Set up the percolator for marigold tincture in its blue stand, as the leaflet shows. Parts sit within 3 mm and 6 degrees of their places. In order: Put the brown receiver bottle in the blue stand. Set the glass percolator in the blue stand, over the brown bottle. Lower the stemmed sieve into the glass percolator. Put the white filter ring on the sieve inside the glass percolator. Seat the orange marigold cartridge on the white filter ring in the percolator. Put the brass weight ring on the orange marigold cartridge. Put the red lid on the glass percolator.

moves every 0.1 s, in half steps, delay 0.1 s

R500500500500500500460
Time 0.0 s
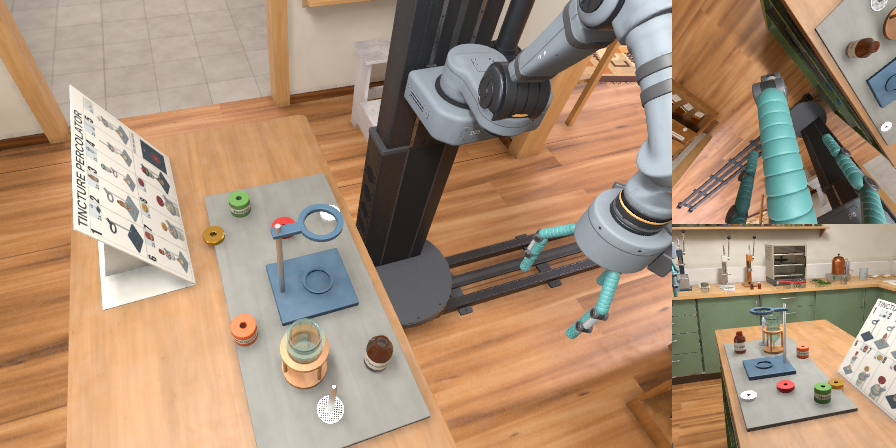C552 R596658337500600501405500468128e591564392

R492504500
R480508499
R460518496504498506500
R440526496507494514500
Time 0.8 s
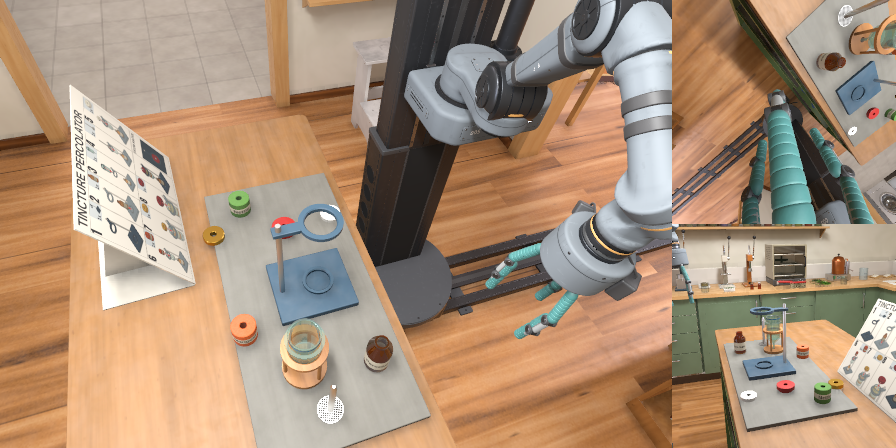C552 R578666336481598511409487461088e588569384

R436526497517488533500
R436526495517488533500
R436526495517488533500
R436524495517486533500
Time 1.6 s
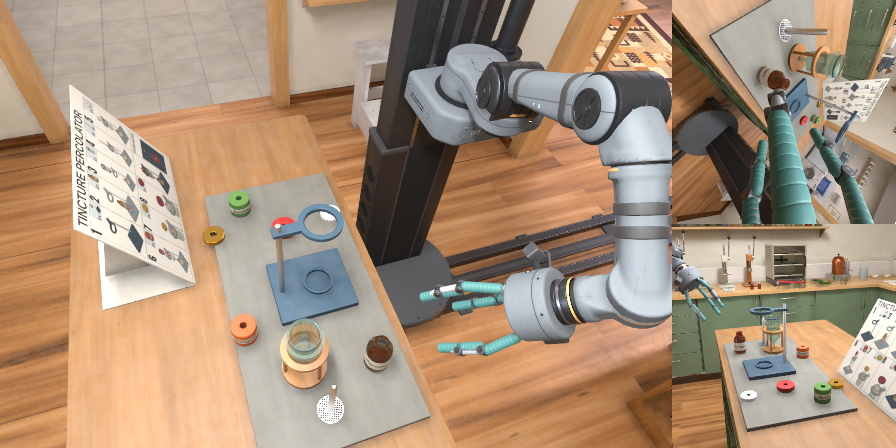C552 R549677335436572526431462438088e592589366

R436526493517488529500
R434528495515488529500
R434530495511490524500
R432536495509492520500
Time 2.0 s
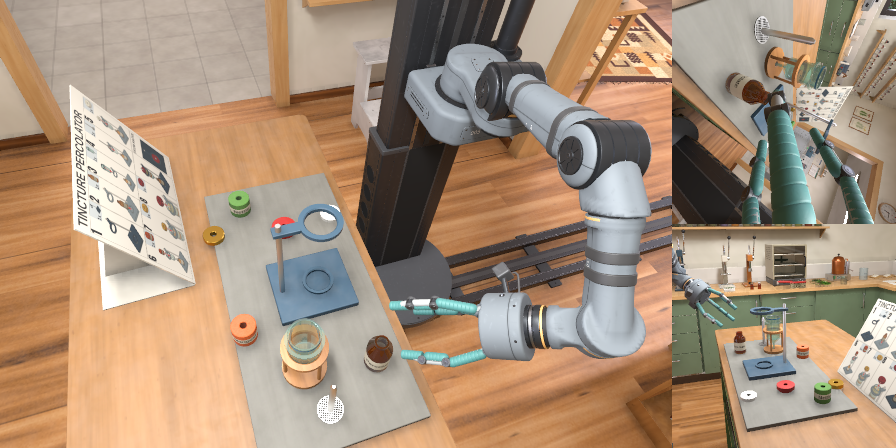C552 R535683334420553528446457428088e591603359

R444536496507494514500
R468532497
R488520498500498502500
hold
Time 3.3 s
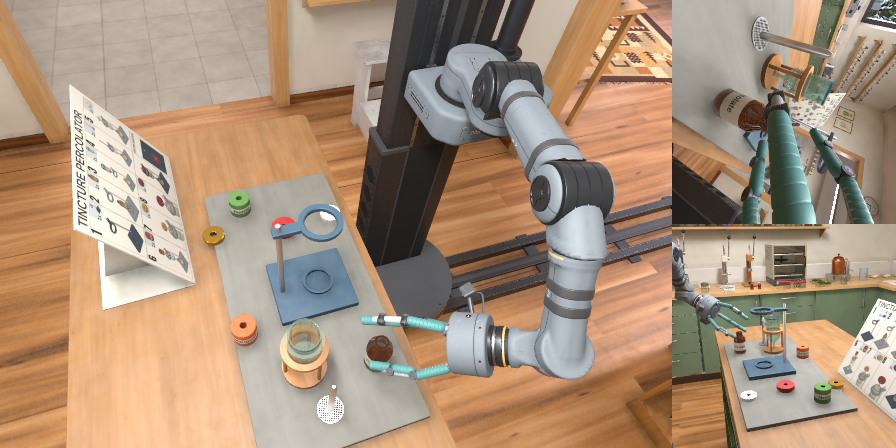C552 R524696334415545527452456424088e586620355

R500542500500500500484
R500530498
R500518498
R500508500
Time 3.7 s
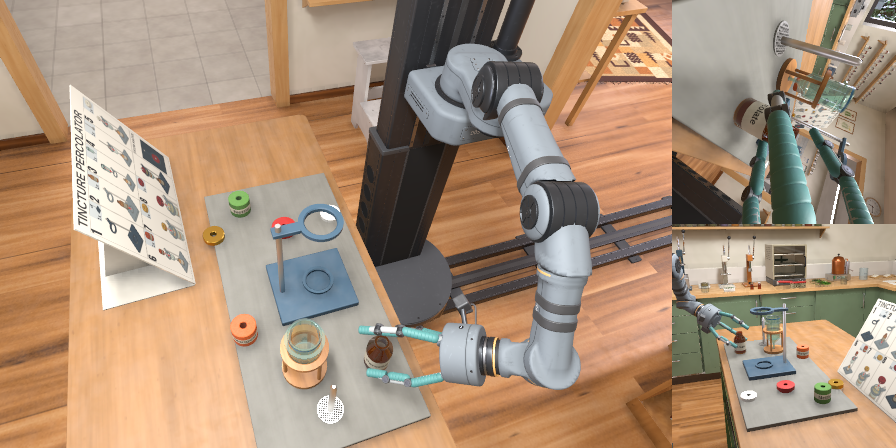C552 R524705334415545528452456424085e586629355

hold
hold
R500500498500500498481
hold
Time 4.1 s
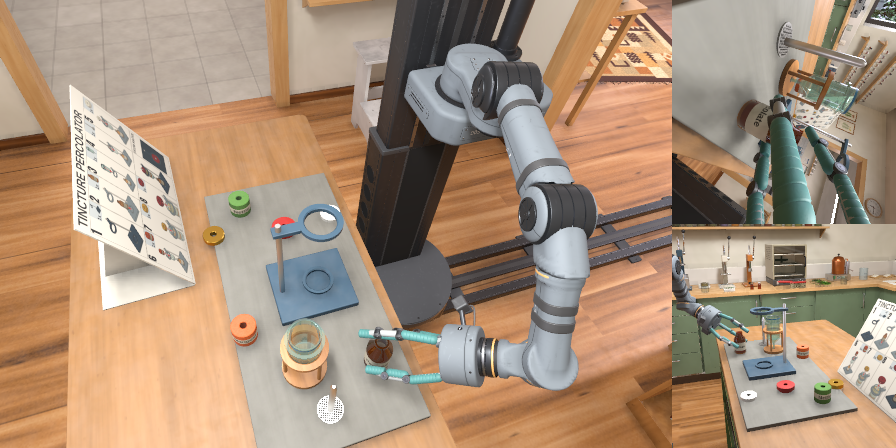C552 R524706334415545527452456424072e586630355

R500500500
hold
hold
hold
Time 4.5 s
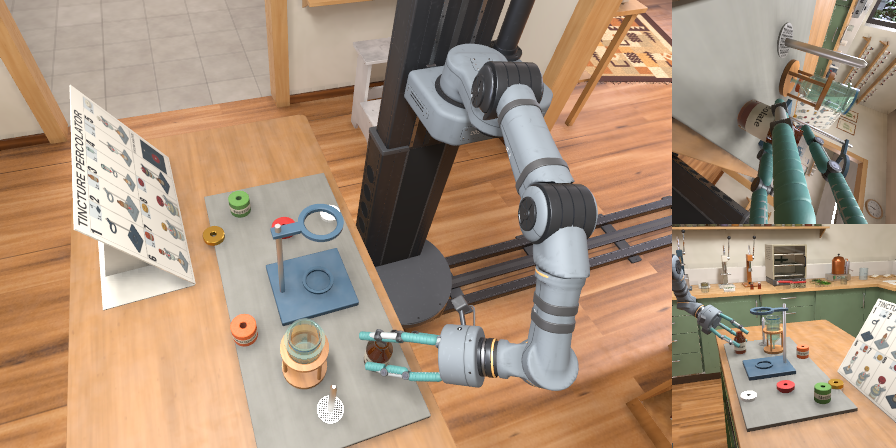C552 R524706334415546528452457424058e586629355

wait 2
R500492500
R498482504
R487476516
R475474533
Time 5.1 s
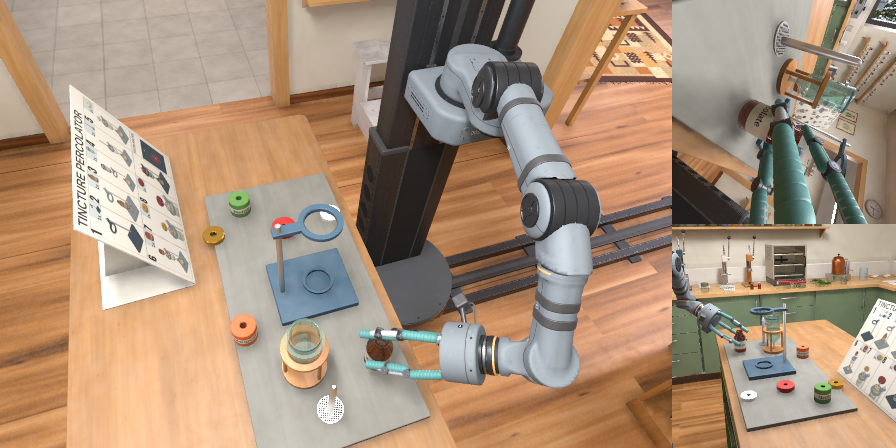C552 R524704335415546527452457424058e586627355

R460476556
R447480574
R441484582
R439490586502502502500
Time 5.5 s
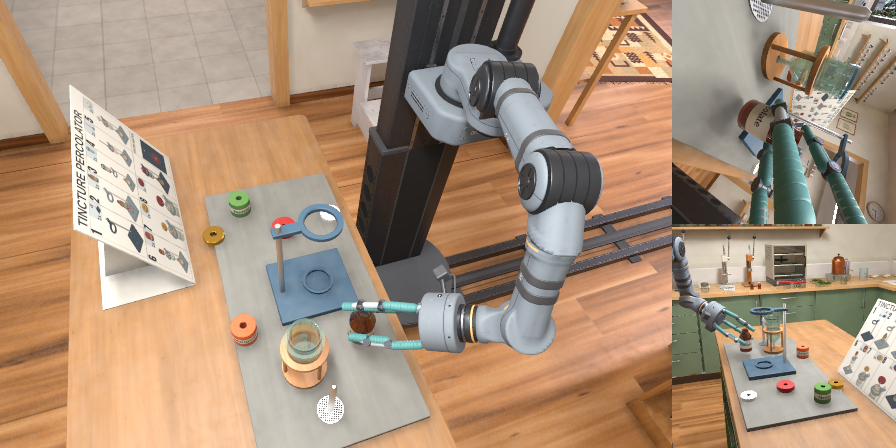C552 R514699348415546527452456424058e580614356

R437494588
R439496586
R443496580
R451498570
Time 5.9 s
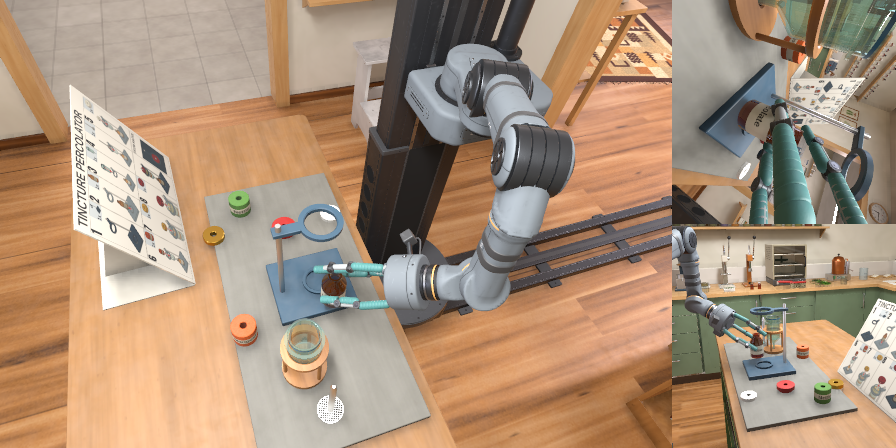C552 R501698367415546527452456424058e568606358

R464498551
R479500529500500500500
R491500514
hold
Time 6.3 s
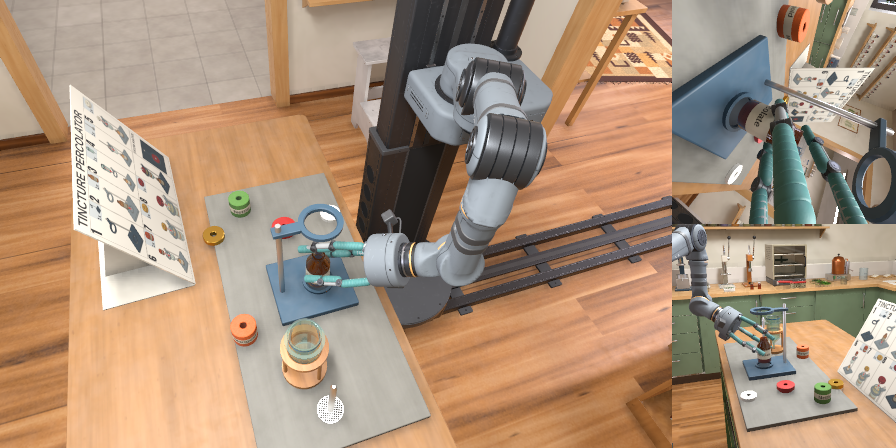C552 R494698376415546527452456424058e559605360

hold
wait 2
R502504502
R504510502
R504514500
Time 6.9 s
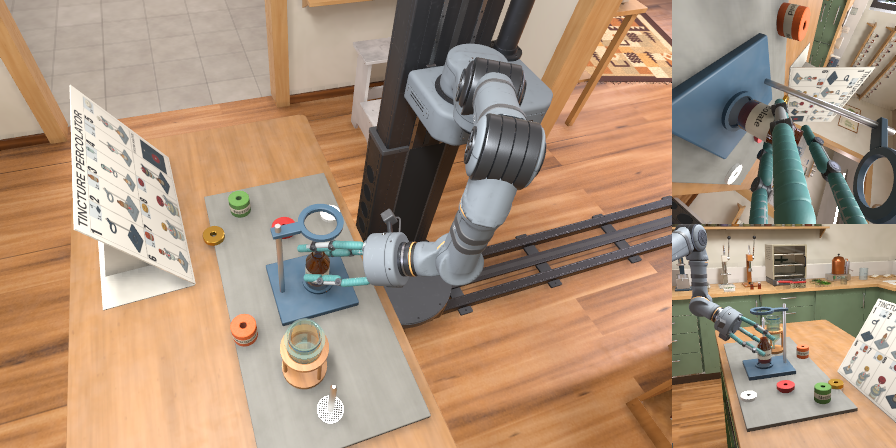C552 R494698377415546527452456424058e558605360

R502514498
R500514500500500498500
R500512500
R500506500
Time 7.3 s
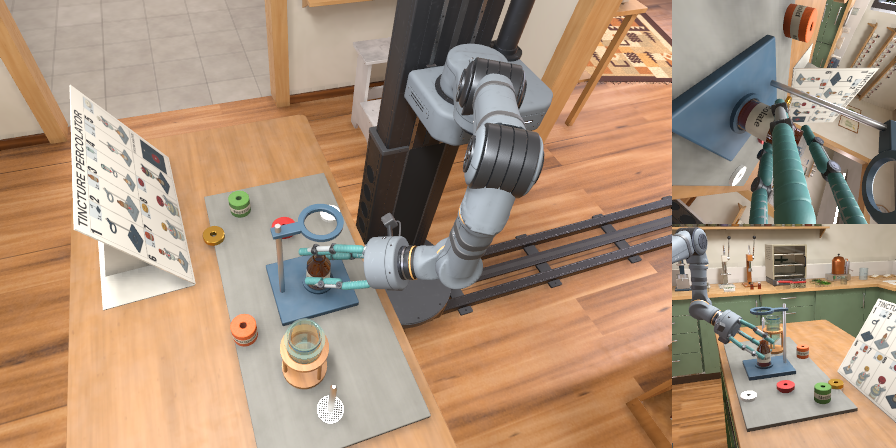C552 R495701377415546527452457424058e558608359

hold
hold
R500500500500500500520
hold
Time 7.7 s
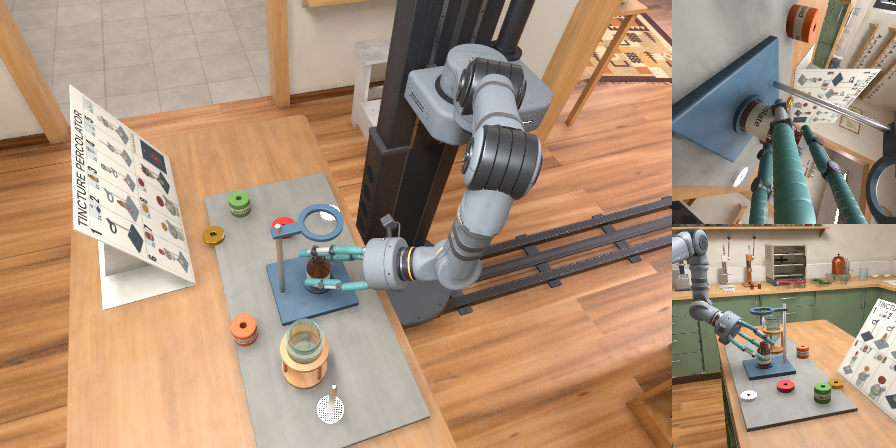C552 R495702377416546527452457424058e558608359

hold
hold
hold
hold
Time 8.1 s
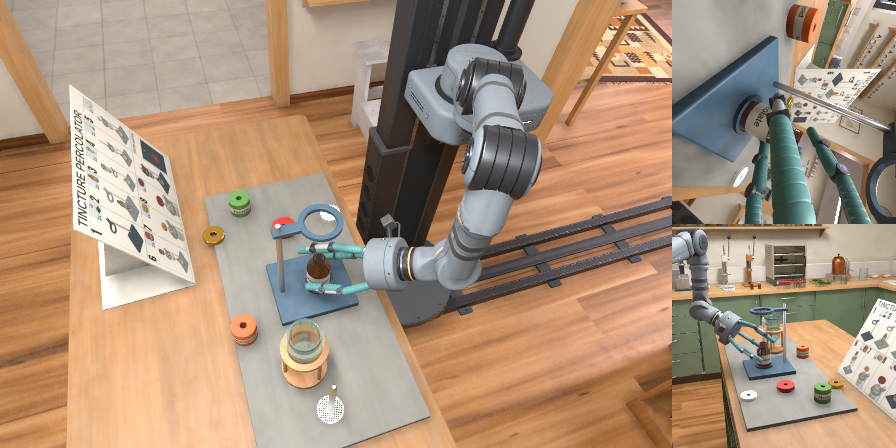C552 R495702377416546527452457424078e558609359

R506498498
R516492497
R532482491
R553472484
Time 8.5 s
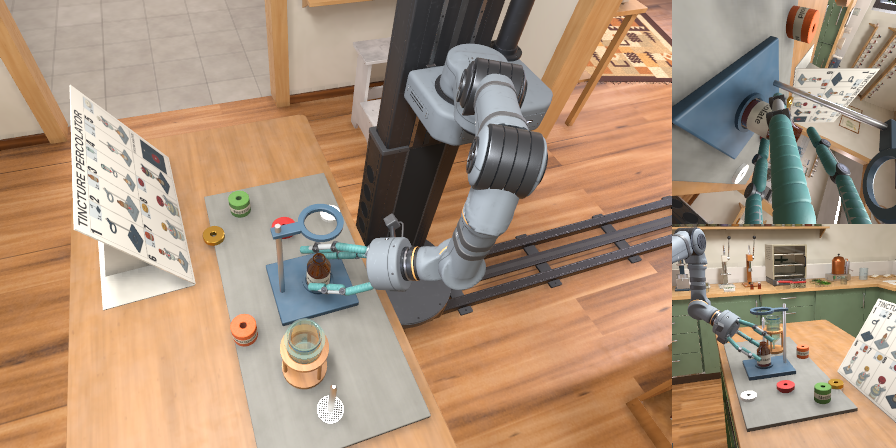C552 R497701376416546527452457424078e560608359

R559466476498500498515
R553462464498500496500
R540460454496498490500
R528460439493496478500
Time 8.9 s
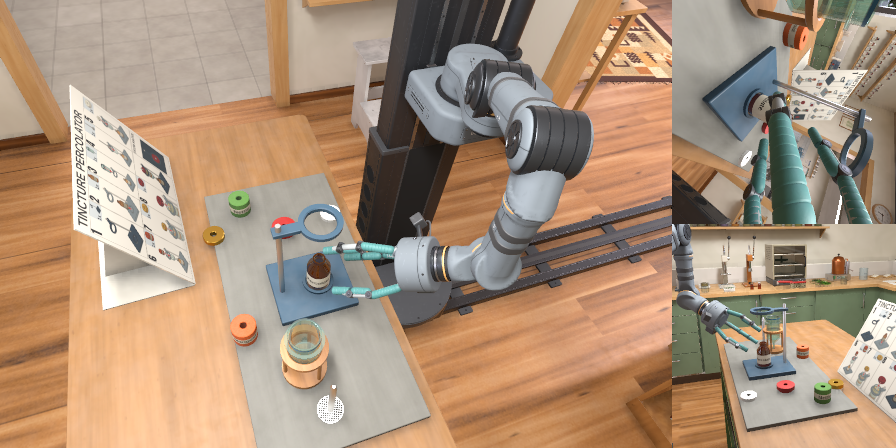C552 R509693369417549526451457424086e571600360

R516464441491494470500
R510470446489492468500
R508474450487492467500
R506474448487490467500
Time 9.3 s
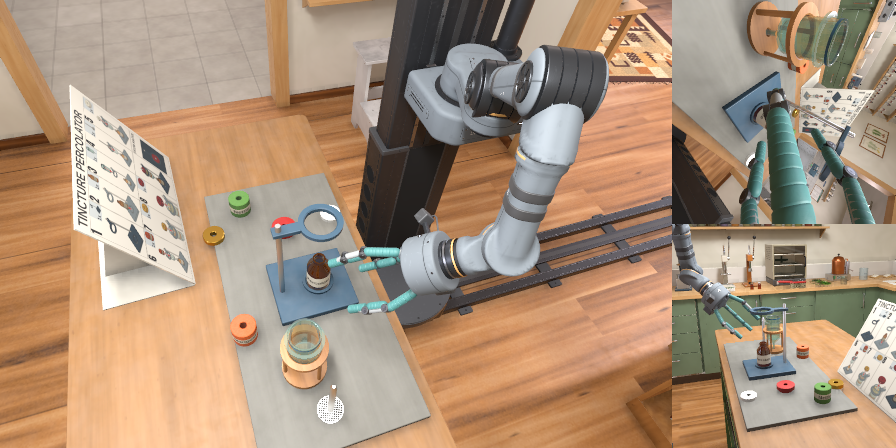C552 R513685357429568518446463424093e571584369

R502472448489488468500
R494468446491486468500
R482466445493486468500
R466466445493484468500
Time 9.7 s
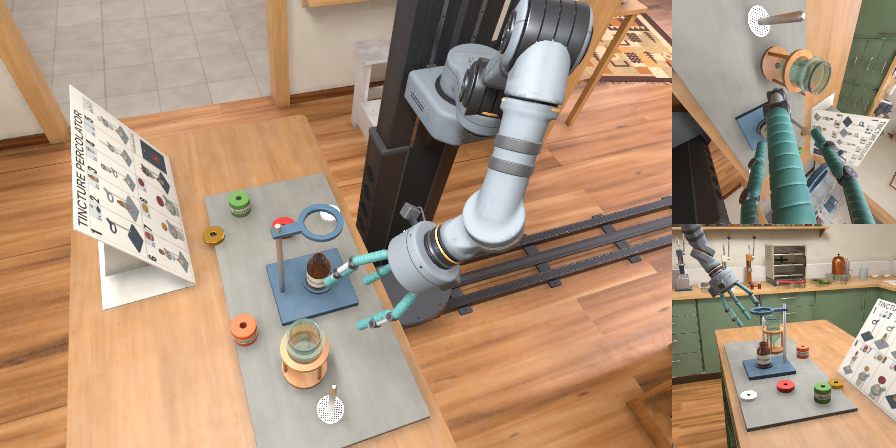C552 R513679345446584506445470422093e565574379

R446464444497482472500
R424466451501482476500
R417474461505484484500
R421484469506488492500
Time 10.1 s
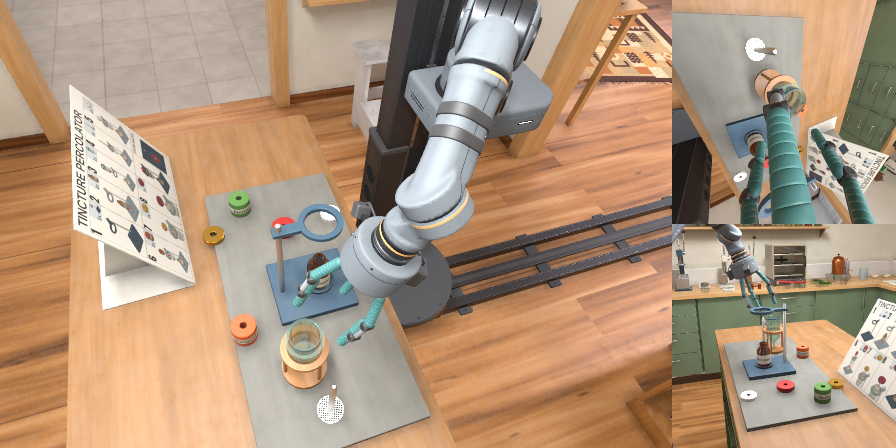C552 R499671334463593500450480416093e550574382

R439494476504492496500
R465506485
R482510493
R494506500500500502500
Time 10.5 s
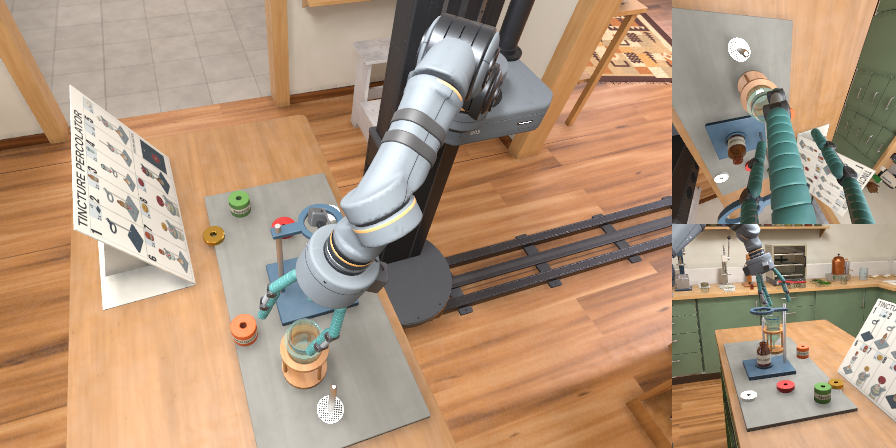C552 R488671329467594501453484413093e539582379

hold
R500500500
hold
hold
R498512500
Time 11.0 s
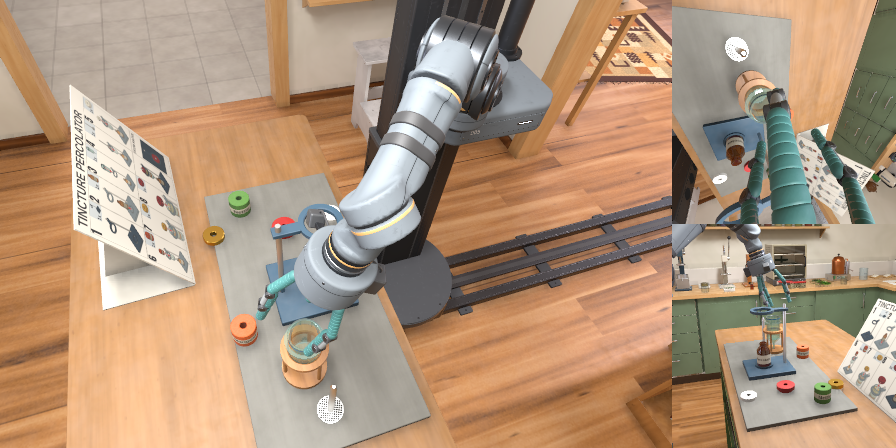C552 R488671330466594501454484413093e539582379

R498526500
R498540498498498500500
R498544498498498500490
R498536500
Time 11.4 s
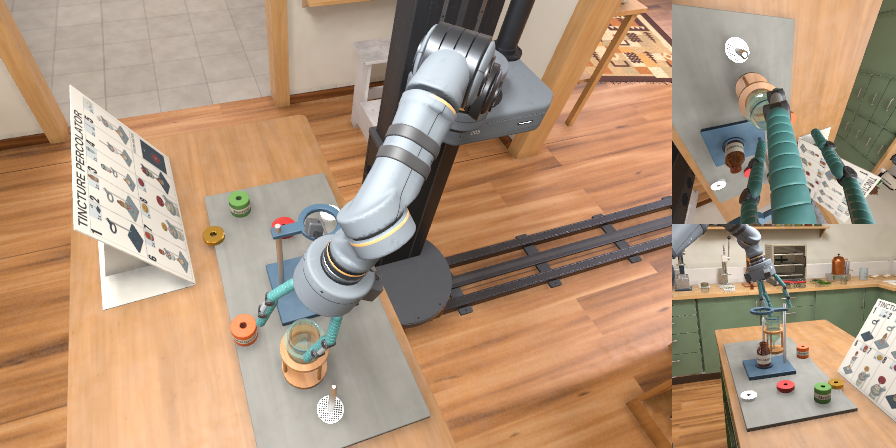C552 R487677329466594500454483413093e538584378

R500522500
R500510500
hold
hold
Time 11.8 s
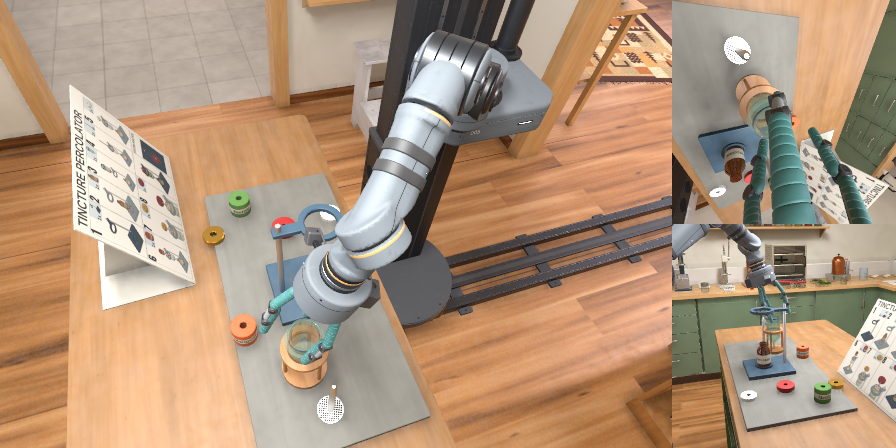C552 R487682329466594500454483413083e538586376

R500498500500500500481
hold
hold
hold
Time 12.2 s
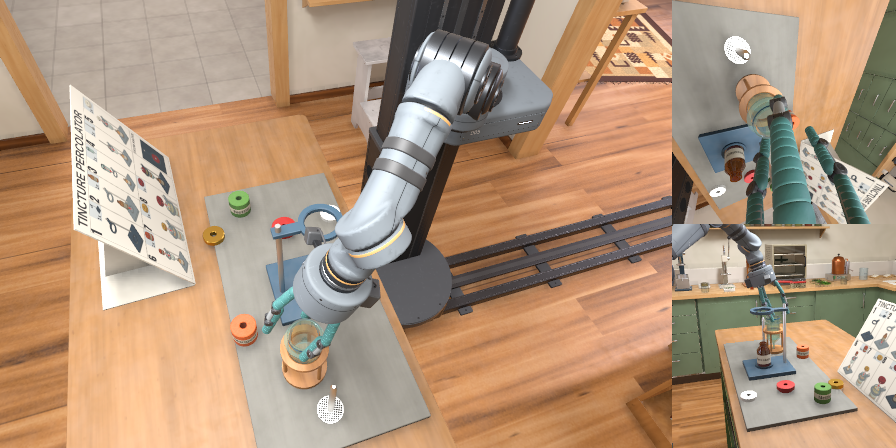C552 R487682329466594500454483413070e538586377

hold
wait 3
R500490500
R500474500
R500450500
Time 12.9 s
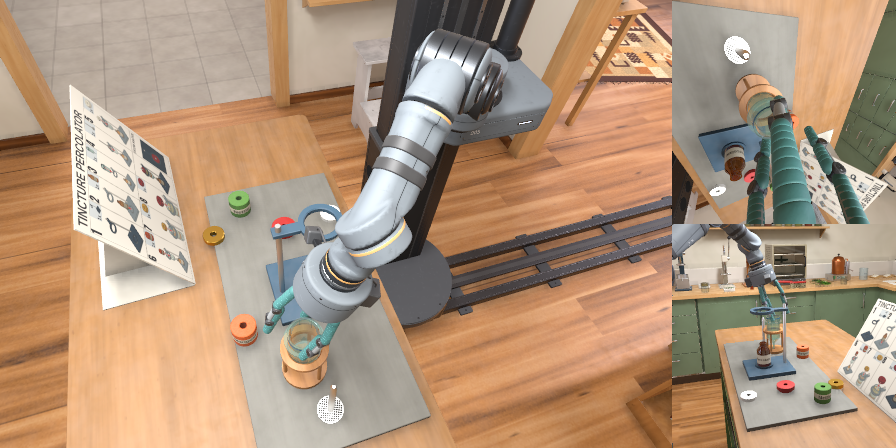C552 R487680329466594500454483413070e538586377

R502428500
R502414502
R500410502
R502414512
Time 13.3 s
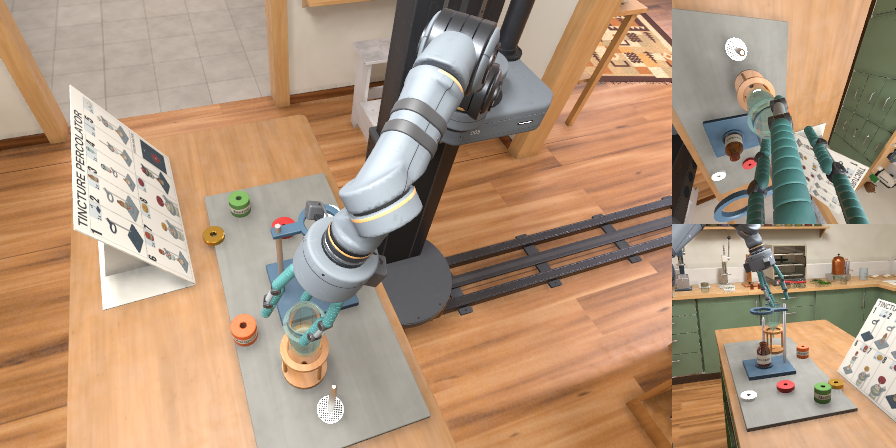C552 R487664330466594500454483413070e539581380

R503420524
R504424544
R506422558
R505424566
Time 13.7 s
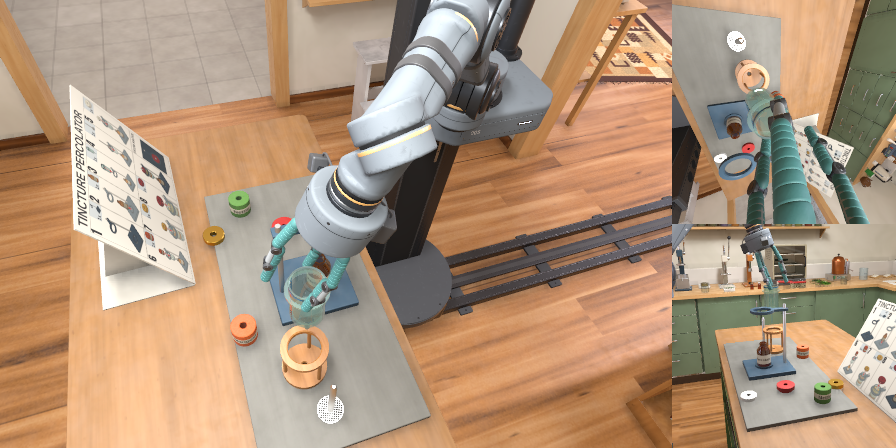C552 R488646336466594499454483413070e542573387

R505426570
R507428572
R507432574
R509442582
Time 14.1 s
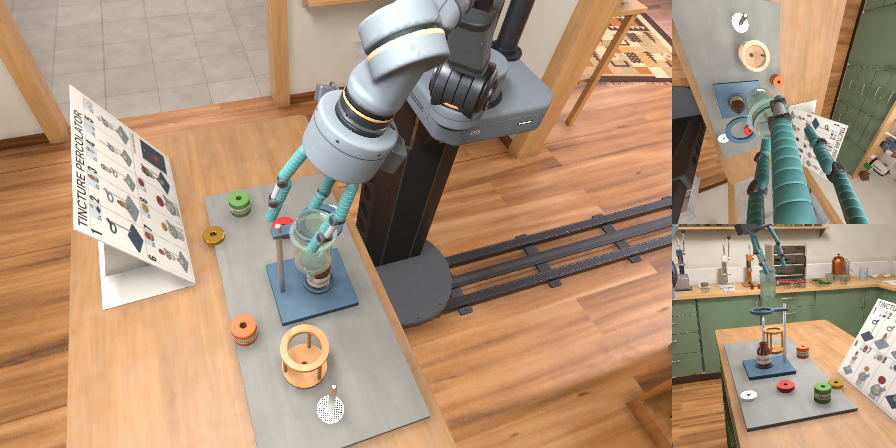C552 R490630351466594499455483413070e546563401

R509454586
R509472584
R507490576
R504502556
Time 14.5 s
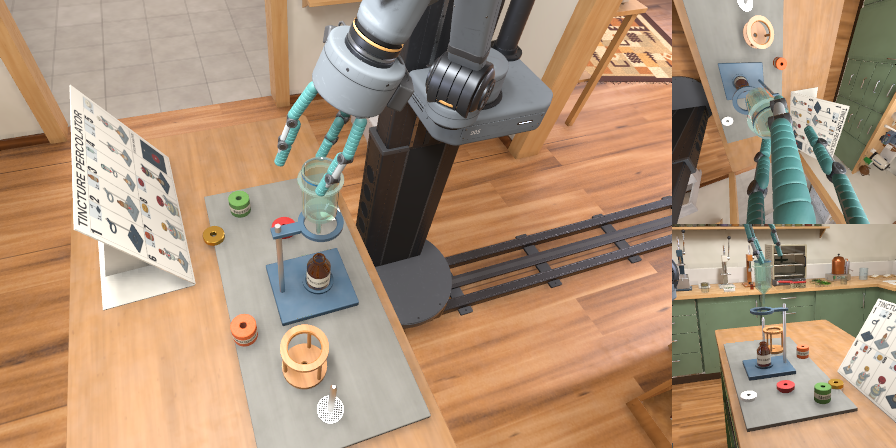C552 R492621369466594499455482413070e551557416

R503506534
R501506514
hold
R500500500
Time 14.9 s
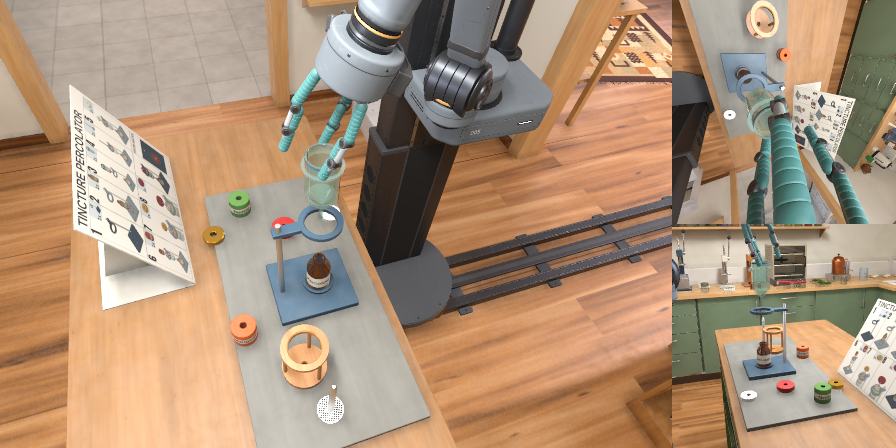C552 R493622376466594500454483413070e554555423

hold
hold
R500510500
R502524498
R502544498
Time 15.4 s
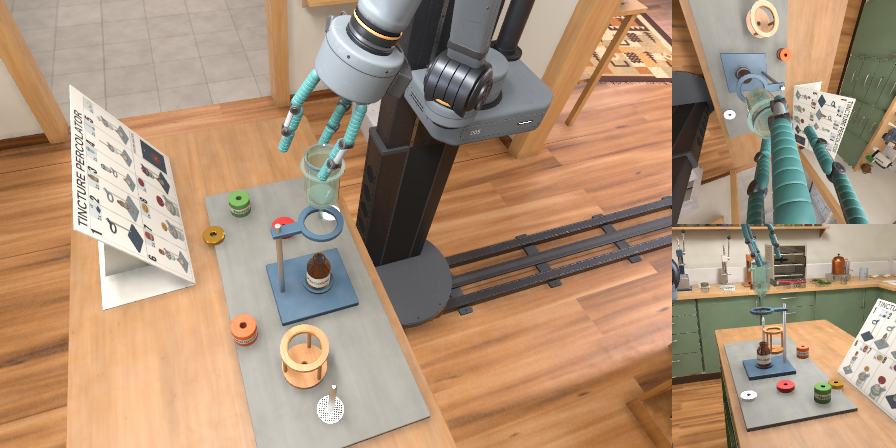C552 R493623376466594500454483413070e554555423

R500558498502500502500
R500556500
R502546500
R502536500
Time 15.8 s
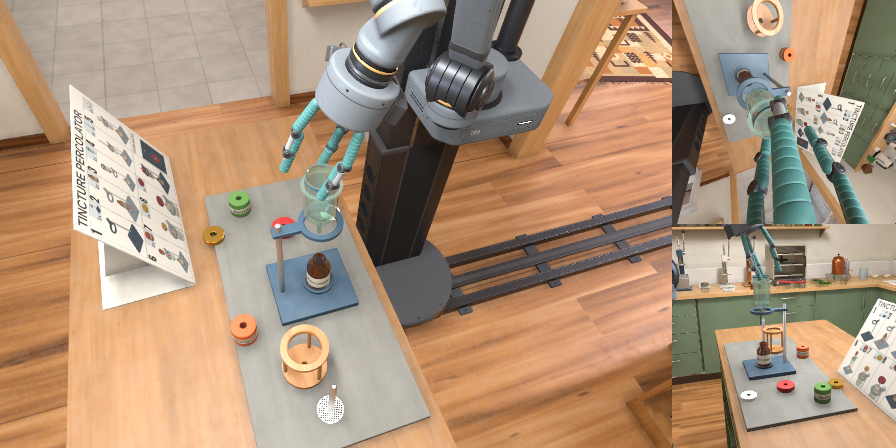C552 R493635376465594501454484413070e554555422

R500534500
R500538500
R500544500
R500548500
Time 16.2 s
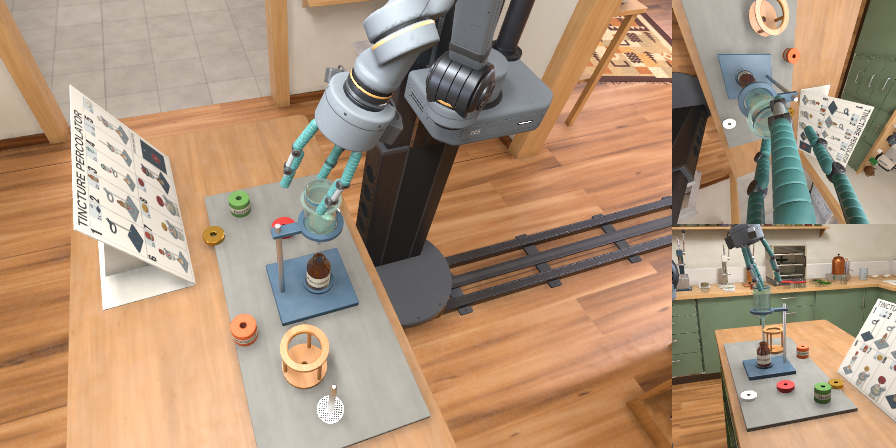C552 R493643375465594501454483413069e553556420

R500548500
R502538500
R502526500
R500520502
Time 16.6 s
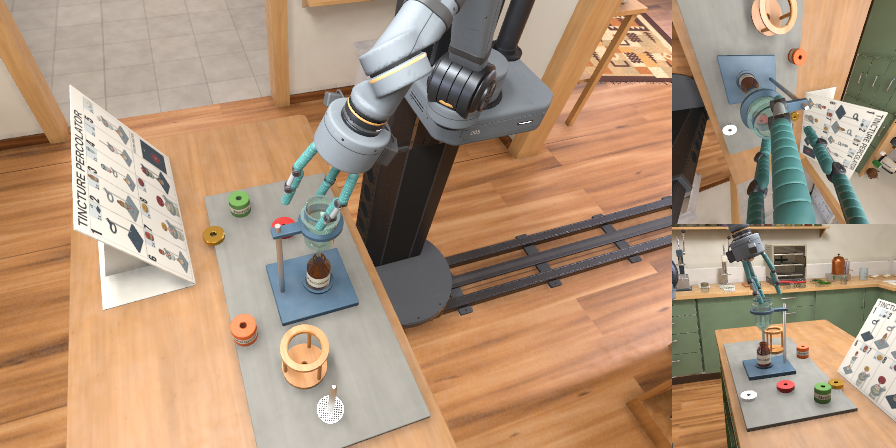C552 R493653375465594501454483413069e551557417

R500514502
R500506500
hold
hold
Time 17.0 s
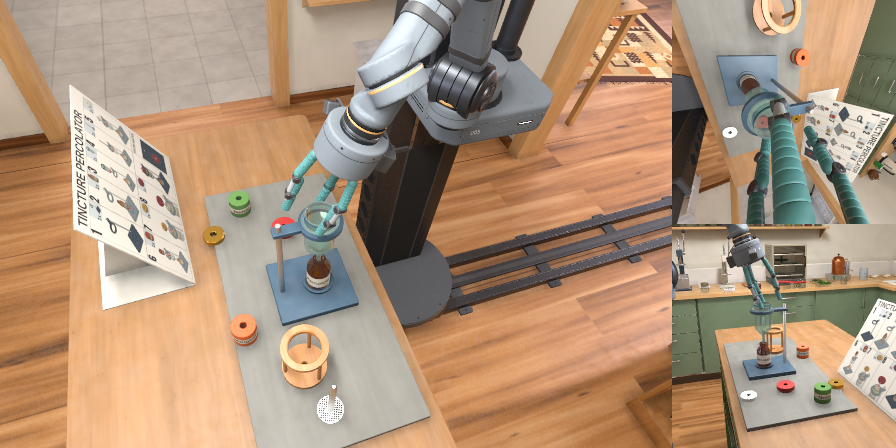C552 R493657376465594501454484413069e550557415

R500500500500500500519
hold
hold
hold
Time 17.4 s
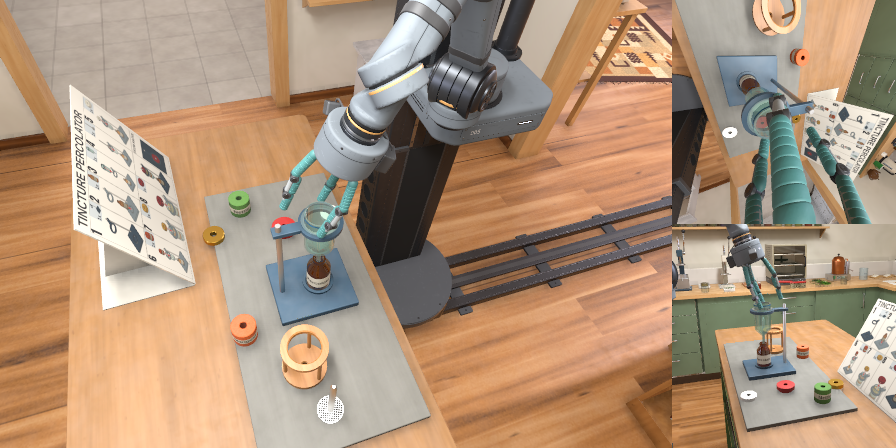C552 R493657376465594501454484413082e550557415

hold
hold
R500498500
R500488500
R500474498500500500460
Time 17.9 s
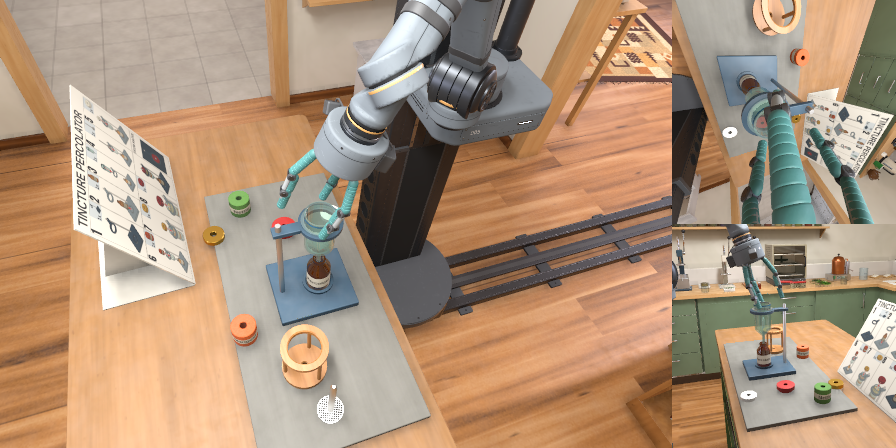C552 R493656376465594501454484413089e550557415

R502462488500500498460
R505460476498500498460
R507470466496502496462
R510484460494504492500
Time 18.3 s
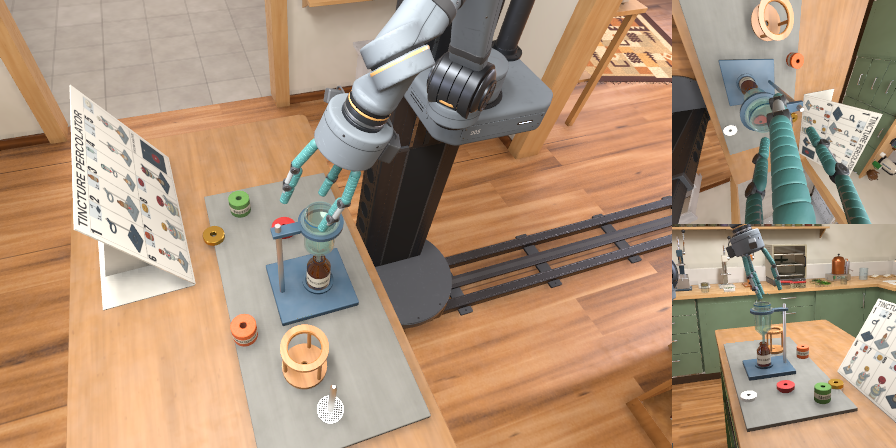C552 R493648372466594500454483413072e551557416

R510500446491504484500
R513514430487506477500
R515528415485508477500
R518540403485508477500
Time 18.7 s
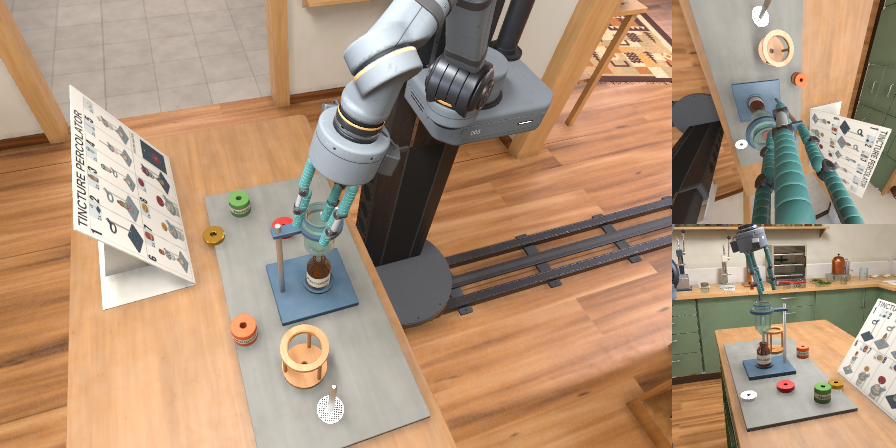C552 R496649359479597494448483416046e546559411

R520546399485506479500
R518548401485506483500
R518548403485506481500
R520548403483506479500
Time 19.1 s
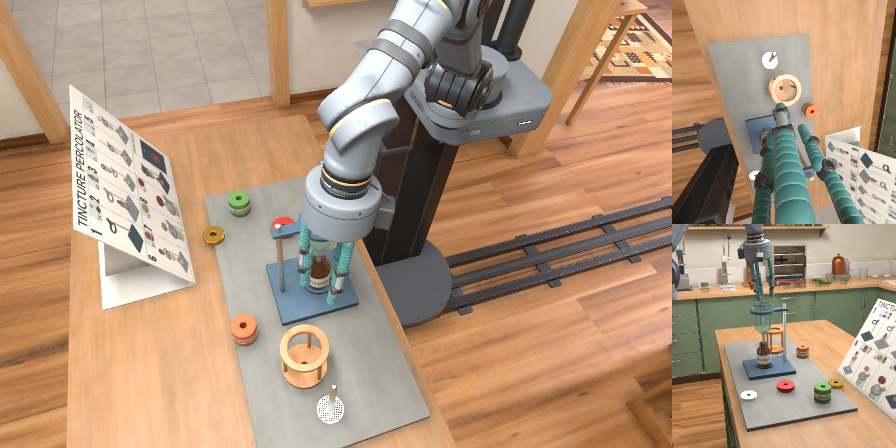C552 R500659337493599485441484421046e538567397

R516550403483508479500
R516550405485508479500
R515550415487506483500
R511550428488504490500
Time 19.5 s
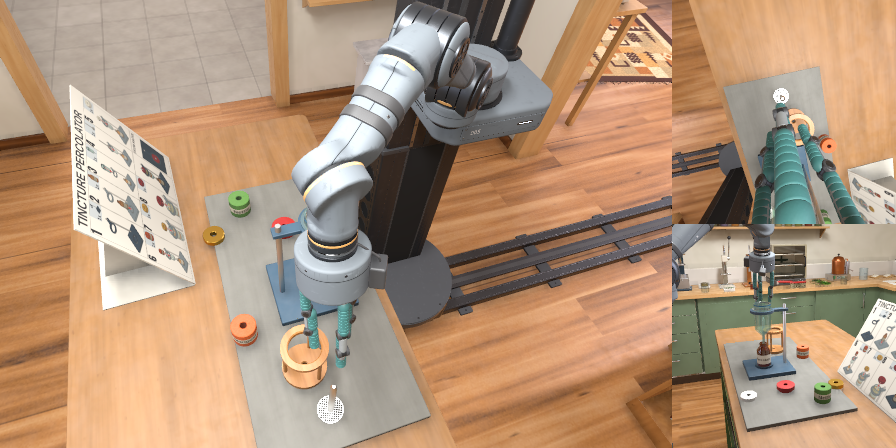C552 R504670317507597476434486426046e530581384

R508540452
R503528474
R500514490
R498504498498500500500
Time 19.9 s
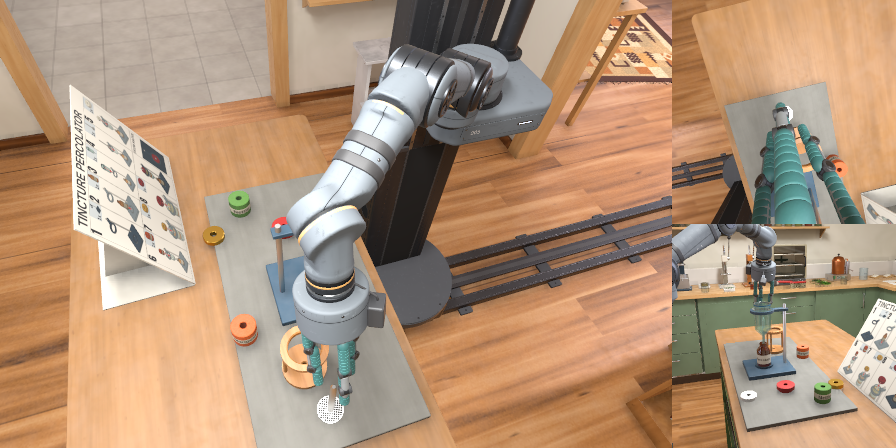C552 R505678308510596472433486427046e528592377

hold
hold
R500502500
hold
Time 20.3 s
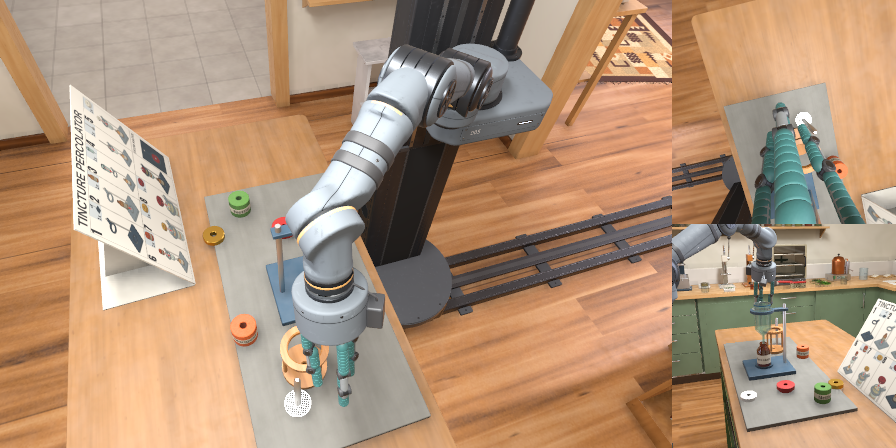C552 R505678308510595471433485427046e528592377

hold
hold
R510494500
R524488501502500502500
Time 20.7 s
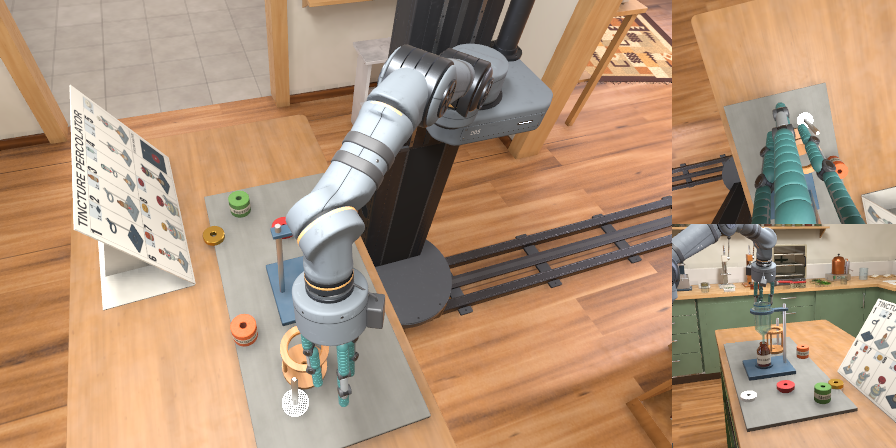C552 R505678308510595471433485427046e528592377

R546478502510500504500
R566470503518500507500
R582464503526500509500
R590460506530500509500
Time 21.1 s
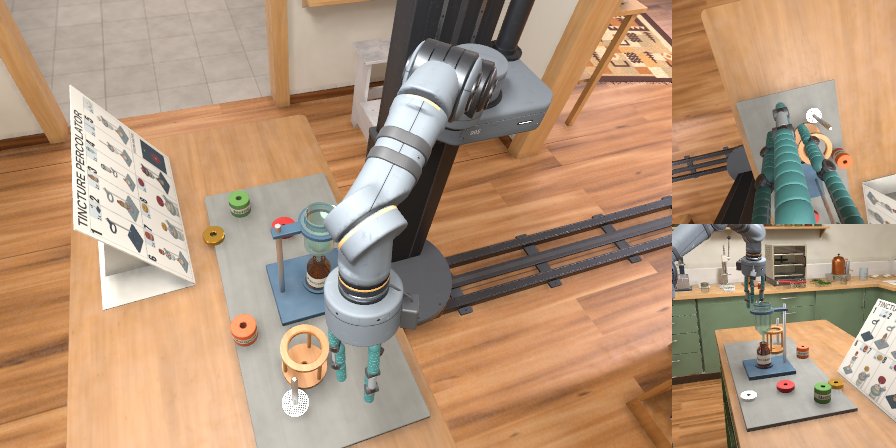C552 R516673308507598480433489426046e535589376

R586460505530500509500
R572466505524500507500
R552478504514500505500
R532488505
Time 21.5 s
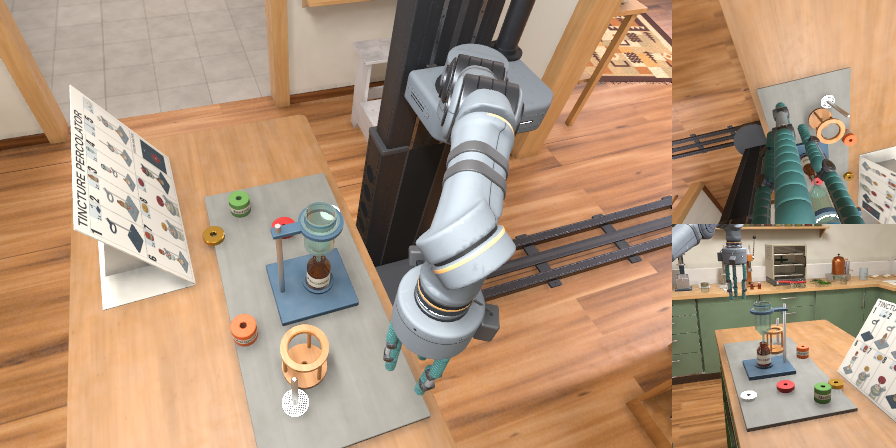C552 R533665308501600498434499425046e549595367

R514494505
R506498502502500500500
hold
hold
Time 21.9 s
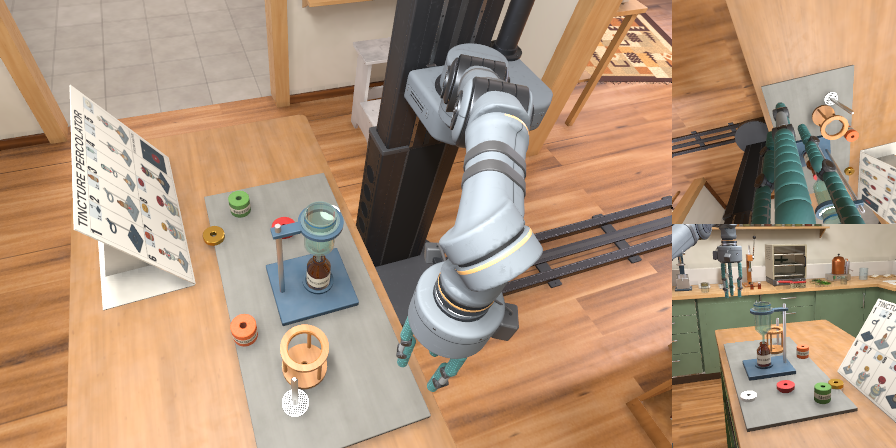C552 R536664309500600500434500425046e552595366

hold
B500500494
B500500484
B500500472
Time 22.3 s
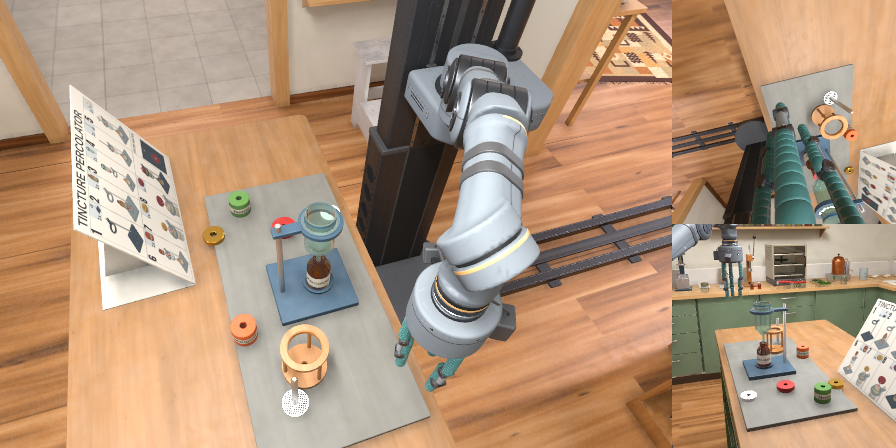C552 R534664310500600500433500426046e551595366

B500500462
B500500452
B500500444
B500500436
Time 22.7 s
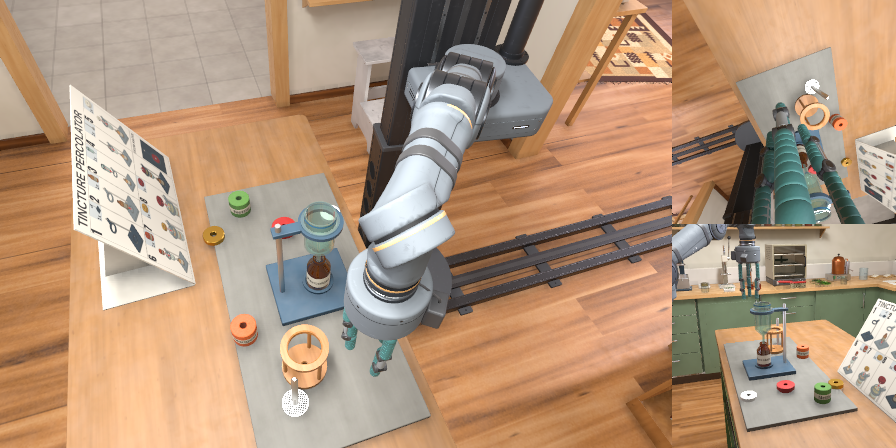C552 R513664316500600500424500435046e539595369

B500500430
B500500426
B500500423
B500500423
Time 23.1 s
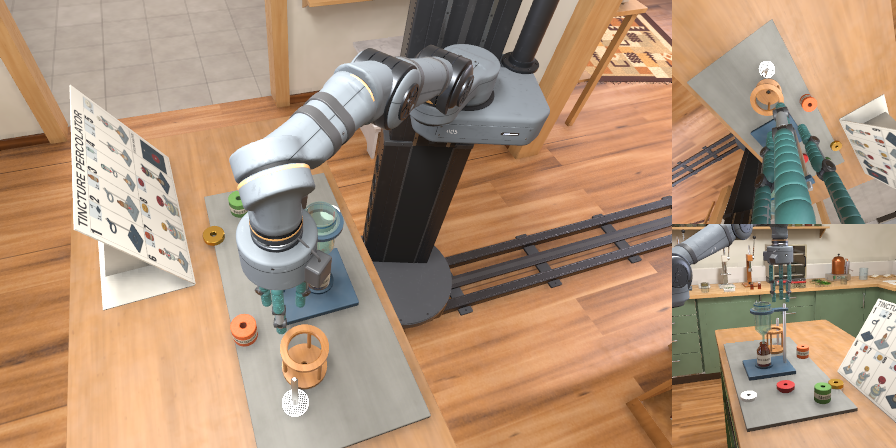C552 R479664334500600500412500453046e516595379

B500500424
B500500427
B500500431
B500500436
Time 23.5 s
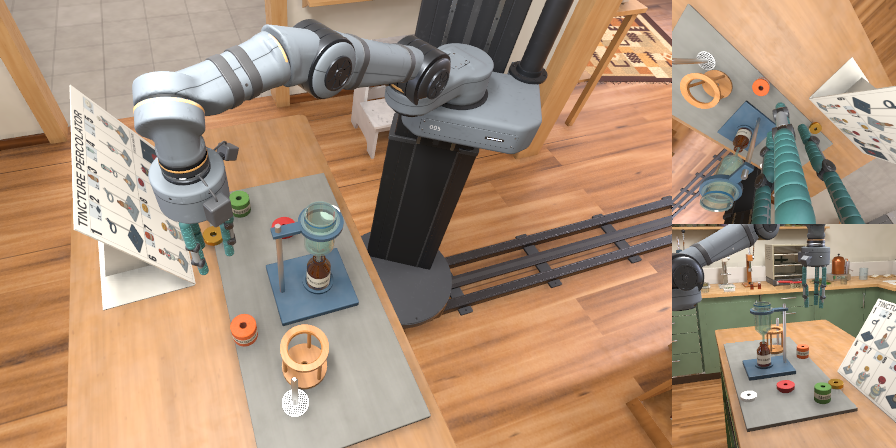C552 R448664360500600500403500474046e494595396

B500500444
B500500453
B500500463
B500500473
